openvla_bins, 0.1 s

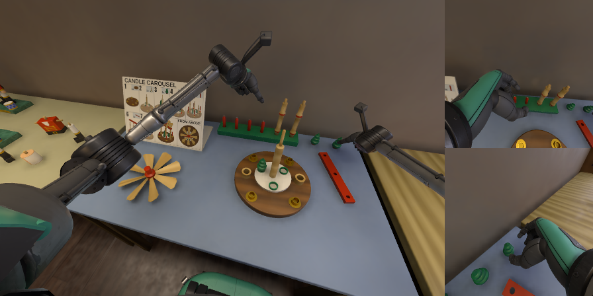R 503 -27 660, -7 14 99, 98 -15 9, 29, tips 15 17 125, 15 77 126, 6 44 74, -10 40 66, -21 40 59. L 125 -183 567, 62 49 62, 12 71 -69, 28, tips 15 -17 124, 15 -77 125, 6 -43 74, -10 -40 66, -22 -39 60. Base. Head 15 41. Camera 539, -3 -69 -72

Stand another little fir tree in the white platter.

127 129 135 129 129 130 58 128 129 128 128 127 128 128 128 128 128 128 128 128 128 128 128 128 128 128 128 128 75 128 128 128 128 128 128 128 128 128 128 128 128 128 128 128 128 128 128 128 128
